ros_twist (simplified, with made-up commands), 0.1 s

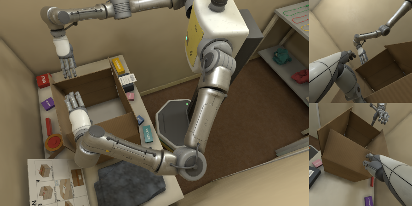R 746 -23 1159, 2 -20 -98, -9 98 -20, 39, tips 30 105 101, 29 155 105, 2 165 111, -19 157 106. L 639 322 1194, 22 -55 -80, -30 74 -60, 104, tips 6 39 114, 25 -142 112, 6 -143 113, -11 -143 108. Base. Camera 383 680 1886, -6 -49 -87, -100 8 2

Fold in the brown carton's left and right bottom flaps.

right_twist: {linear: {x: -0.035, y: 0.082, z: -0.084}, angular: {x: 0.00, y: 0.00, z: 0.00}}
right_gripper: {position: 0.039}
right_thumb: {thumb_x: 0.000, thumb_y: 0.000, thumb_z: 0.000}
right_index: {index_x: 0.000, index_y: 0.000, index_z: 0.000}
right_middle: {middle_x: 0.000, middle_y: 0.000, middle_z: 0.000}
right_ring: {ring_x: 0.000, ring_y: 0.000, ring_z: 0.000}
left_twist: {linear: {x: 0.050, y: -0.097, z: -0.097}, angular: {x: 0.45, y: 0.16, z: 0.00}}
left_gripper: {position: 0.104}
left_thumb: {thumb_x: 0.000, thumb_y: 0.000, thumb_z: 0.000}
left_index: {index_x: 0.000, index_y: 0.000, index_z: 0.000}
left_middle: {middle_x: 0.000, middle_y: 0.000, middle_z: 0.000}
left_ring: {ring_x: 0.000, ring_y: 0.000, ring_z: 0.000}
cmd_vel: {linear: {x: 0.000, y: 0.000}, angular: {z: 0.00}}
